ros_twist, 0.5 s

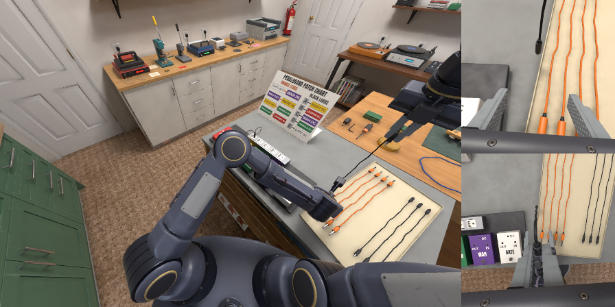R 390 -377 415, 11 -10 -99, -67 -74 0, 10. L 362 -344 88, 50 -50 -71, -71 -70 0, 75. Base. Camera 49 7 687, 64 8 -77, 12 -99 0

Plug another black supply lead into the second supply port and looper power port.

right_twist: {linear: {x: -0.002, y: 0.008, z: 0.001}, angular: {x: 0.01, y: 0.01, z: 0.00}}
right_gripper: {position: 0.000}
left_twist: {linear: {x: 0.000, y: -0.001, z: 0.000}, angular: {x: 0.00, y: 0.00, z: 0.00}}
left_gripper: {position: 0.075}
cmd_vel: {linear: {x: 0.000, y: 0.000}, angular: {z: 0.000}}
